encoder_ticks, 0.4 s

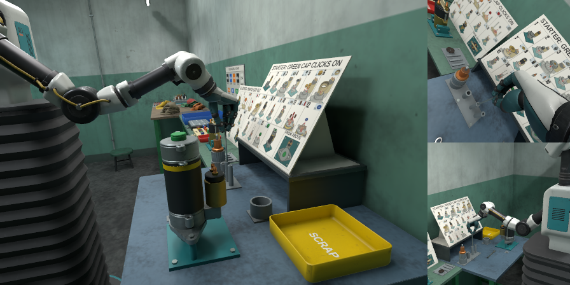R joints 40 -3 73 15 -75 -29, 646 -154 192, 9 0 -100, 86 50 8, 0, tips 15 39 124, 25 53 126, 6 53 125, -10 43 56, -22 41 51. Torso joints 446. Base. Camera 460 -960 361, 17 95 -25, 98 -20 -7
2503,2015,2883,2219,1191,1723,0,15,39,124,25,53,126,6,53,125,-10,43,56,-22,41,51,446,0,0,2048

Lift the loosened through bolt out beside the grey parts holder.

2493,2015,2862,2221,1223,1714,0,17,46,122,23,47,123,6,52,124,-10,43,56,-21,41,51,446,0,0,2048
